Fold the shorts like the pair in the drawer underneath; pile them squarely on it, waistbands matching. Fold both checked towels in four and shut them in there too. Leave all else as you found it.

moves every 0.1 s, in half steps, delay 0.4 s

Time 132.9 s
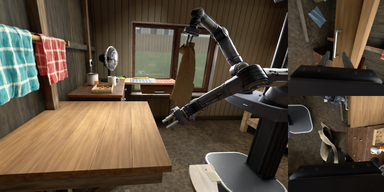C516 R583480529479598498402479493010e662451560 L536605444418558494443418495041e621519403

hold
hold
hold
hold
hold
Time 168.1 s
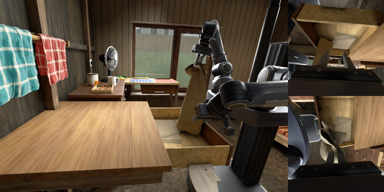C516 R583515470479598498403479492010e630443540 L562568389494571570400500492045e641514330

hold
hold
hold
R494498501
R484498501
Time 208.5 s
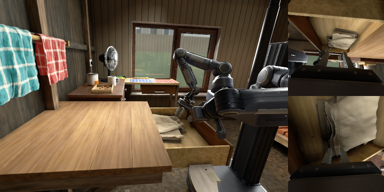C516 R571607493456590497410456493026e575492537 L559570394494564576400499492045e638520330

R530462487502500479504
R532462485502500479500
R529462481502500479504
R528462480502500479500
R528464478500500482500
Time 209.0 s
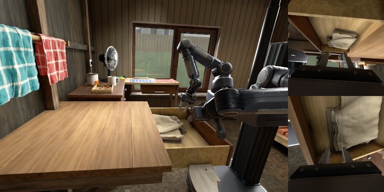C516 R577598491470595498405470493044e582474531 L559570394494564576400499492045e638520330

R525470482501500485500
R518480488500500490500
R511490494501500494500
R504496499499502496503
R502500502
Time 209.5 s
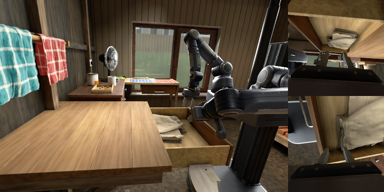C516 R585587485488599500401488492048e591462526 L559570394494564576400499492045e638520330

R501500504500500500500
hold
hold
hold
R480500502499500506494
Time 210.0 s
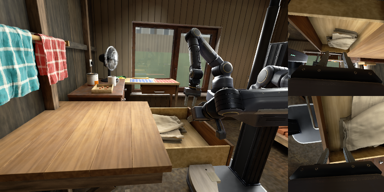C516 R586586484492600499401492493051e592462527 L559570394494564576400499492045e638520330

R454500504499500513485
R428502506498500521500
R410504507497500525476
R405506504498500527500
R405508506498500527480
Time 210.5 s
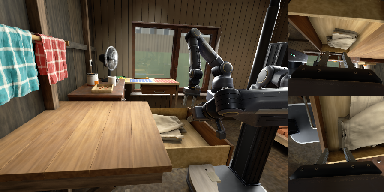C516 R582586484488599499401488492051e591462527 L559570394494564576400499492045e638520330

R405510506498500529500
R409510505498500527493
R407512504498500527500
R409516504497500523497
R407522506498500521500
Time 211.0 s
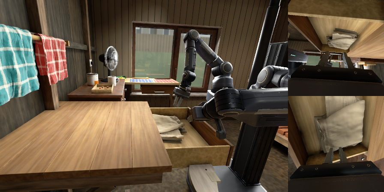C516 R554589486462593497408462493012e587466526 L559570394493564576400499492045e638520330

R405528504498500519493
R413536503498500519500
R425544502498500517500
R445556500499500513500
R463564500500500508500
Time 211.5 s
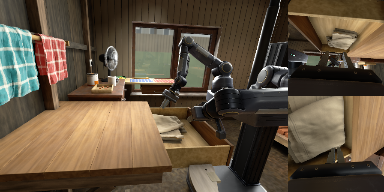C516 R529595486445584496417445493000e579478528 L559570394493564576400499492045e638520330

R482558500
R492546502
R498526500
hold
hold
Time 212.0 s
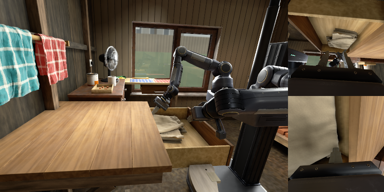C516 R517609486439579496421439494000e571497529 L559570394493564576400499492045e638520330

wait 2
R502502502
R502506502
R502508502
R500508502
R500510502
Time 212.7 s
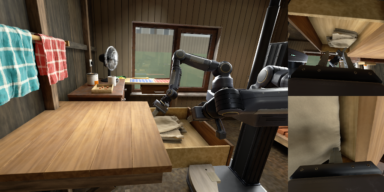C516 R517612486439579495421439494000e570500529 L559570394494564576400499492045e638520330

R502510502
R502510502
R502510502
R502512502
R502510502
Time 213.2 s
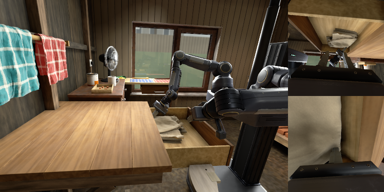C516 R517615486439579495421439494000e570503529 L559570394494564576400499492045e638520330

R502510502498500500500
R502512502
R502514502
R502496502
hold
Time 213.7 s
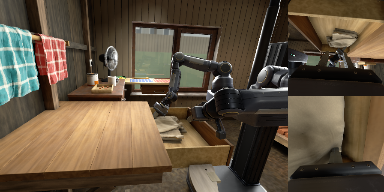C516 R517617486438579495422438494000e569506530 L559570394494564576400499492045e638520330

hold
R502502500
hold
hold
R506480501
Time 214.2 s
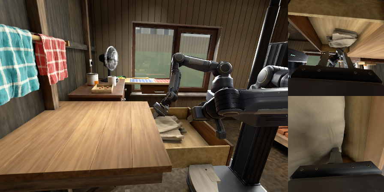C516 R517617487438579495422438494000e569506530 L559570394494564576400499492045e638520330

R515458501502500500510
R529440500501500496507
R543434499502500489510
R559432497501500485500
R572442494500500482516
R579454495502500479500
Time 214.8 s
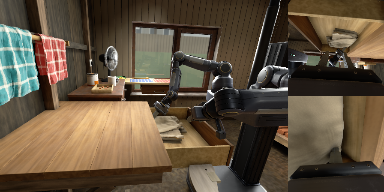C516 R520610486439579495421439494000e571498530 L559570394494564576400499492045e638520330

R583466494501500477509
R587474495503500475500
R589478497503500475509
R596482498503500475500
R594488498501500477504
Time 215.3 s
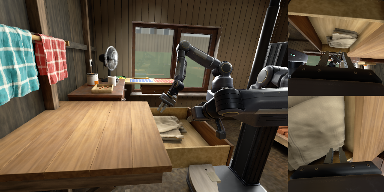C516 R538596485453588496412453493026e579478527 L559570394494564576400499492045e638520330

R575494498500500482500
R555498500501500485500
R529500500
R513500501
R502500502
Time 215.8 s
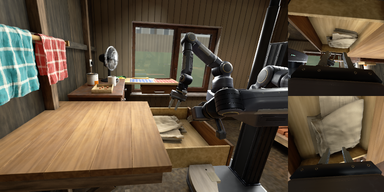C516 R560592484471596498405471492039e585468524 L559570394494564576400499492045e638520330

hold
hold
hold
R527498502501500496500 L498494502496506501500
R554496503500500490500 L495488503490512500500
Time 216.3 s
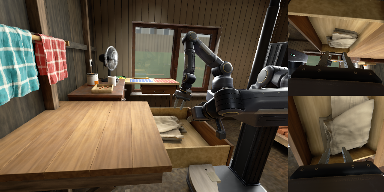C516 R565593484476597498403476492039e585468524 L559570394494564576400499492045e638520330

R579496503501500485500 L491482504484520501500
R589498505501500484503 L491482506480524500500
R587498506502500481500 L489482506478526501500
R575498504502500481500 L489480505478526501503
R556500504501500485500 L488482503478526503500
R542502503500500490500 L489484505480526504500
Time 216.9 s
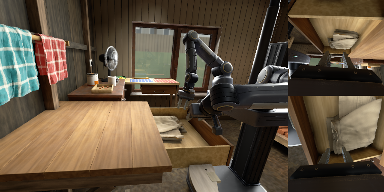C516 R579592484485599499401485492039e587466523 L557567394503572570400499505045e631515332

R536504504500500492500 L491486504481526506500
R529506504 L490484502479526509500
R525510503499500496500 L490484502479526509500
R521512502499500496500 L489486505479526509500
R515514503 L486486503479528509500
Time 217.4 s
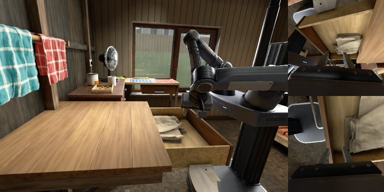C516 R593592485497600500400497492042e587465523 L554563395515584553404499529048e619507339

R511518502500500498500 L486486503481526508503
R509532502 L483484506482526510500
R504544501 L483486506484526510500
R500542502 L485488505488522509500
R500532500500500500500 L490492502491516506500
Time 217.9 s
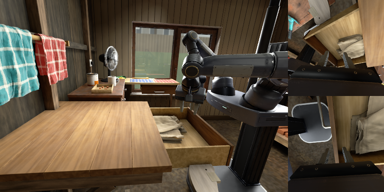C516 R598596485500600500400500492042e584469521 L550560395519593533414499551048e611501345

R502518502 L496494501
hold
L502498502
hold
hold
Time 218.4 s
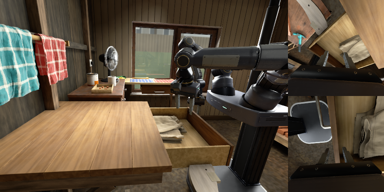C516 R598605485500600500400500492042e577479519 L547557396517596520424500565051e607498349

hold
R494500499 L498498502497506507500
R485500499 L494496501494510511500
R475498499 L488492503490516519500
R469498499 L484490503489520523500
R465500497 L482488504487522525500
R461500498 L484490503487522523500
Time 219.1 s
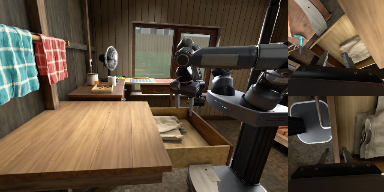C516 R597605485500600500400500492042e578478519 L546557396515597518426499567051e607497349

R456500497 L482490504487522525500
R456500497 L480488504489522525500
R457500499 L482488504489522525500
R459500499 L482488504487522523500
R459500499 L483488506487522523500
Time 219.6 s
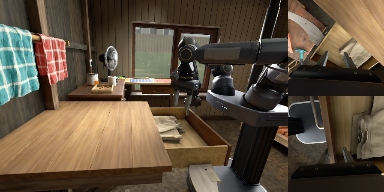C516 R589605484501600500400501492044e579477519 L541555397495600505442493581051e609492350

R459500499 L483488506487522525500
R459500499 L483488506489522525500
R457500499 L483486506489522525500
R457500499 L483486506489522523500e509500494
R457500499 L483486506487522523500
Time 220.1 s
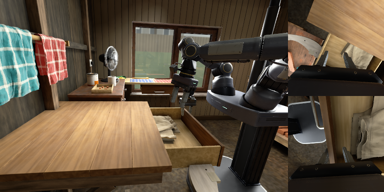C516 R580605484501600500400501492044e578478522 L536552398473596498462492592051e612489349

R459500499 L483488508487522525500
R459500501 L485486507489522525500
R466500501 L489488505492516518500
R474500502 L491492504492512512500
L497496505495506507500
